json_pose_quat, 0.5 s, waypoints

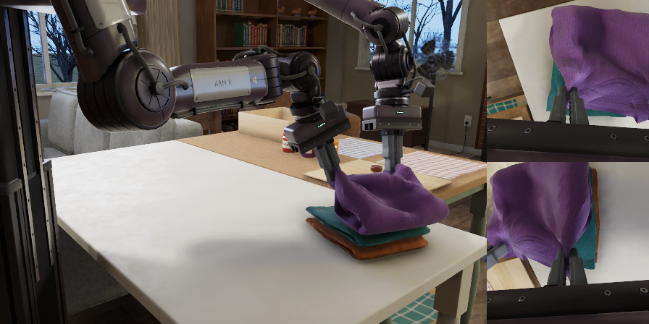R 473 103 128, 38 9 -92, -86 -33 -39, 5. L 603 151 128, 2 -26 -97, -95 -32 7, 5. Base. Camera 297 -720 367, 0 97 -26, 100 0 0
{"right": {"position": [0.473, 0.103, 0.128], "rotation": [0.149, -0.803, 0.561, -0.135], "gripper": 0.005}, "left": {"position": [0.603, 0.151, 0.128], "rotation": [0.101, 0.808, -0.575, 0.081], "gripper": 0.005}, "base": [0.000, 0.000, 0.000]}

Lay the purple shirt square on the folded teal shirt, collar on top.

{"right": {"position": [0.468, 0.117, 0.106], "rotation": [0.149, -0.802, 0.562, -0.134], "gripper": 0.003}, "left": {"position": [0.598, 0.166, 0.105], "rotation": [0.100, 0.807, -0.576, 0.081], "gripper": 0.002}}
